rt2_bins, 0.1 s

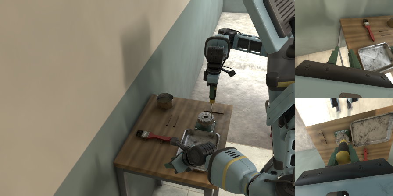R 351 -69 230, 1 0 -100, -2 100 0, 29. L 438 367 179, 64 -30 -71, -42 -91 1, 31. Base. Camera 209 1133 1053, 30 -76 -57, -94 -33 -7

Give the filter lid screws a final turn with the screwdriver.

0 128 128 128 128 128 151 253 128 128 128 128 128 128 183 128 128 128
